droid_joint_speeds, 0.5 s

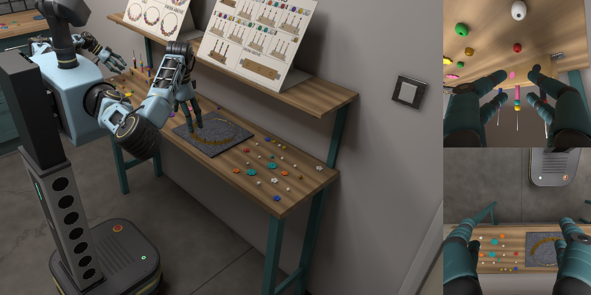R joints 66 110 -29 136 124 -109 -54, 250 -350 1072, 0 0 -100, 0 100 0, 112, tips 19 -66 131, 19 66 131, -19 66 131, -19 -66 131. L joints 35 83 -46 62 -43 62 10, 505 543 876, 56 -47 -68, 64 77 0, 27, tips 18 22 131, 19 -22 131, -19 -22 131, -19 22 131. Torso joints 636. Base. Camera -359 -1208 1706, 55 60 -58, 74 -67 1

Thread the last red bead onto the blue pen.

[0.00, 0.00, 0.00, 0.00, 0.00, 0.00, 0.00, 0.00, 0.000, 0.000, 0.000, 0.000, 0.000, 0.000, 0.000, 0.000, 0.000, 0.000, 0.000, 0.000, -0.24, -0.16, 0.04, -0.23, 0.47, -0.05, -0.48, 0.76, 0.000, 0.000, 0.000, 0.000, 0.000, 0.000, 0.000, 0.000, 0.000, 0.000, 0.000, 0.000, 0.000, 0.000, 0.000, 0.000]
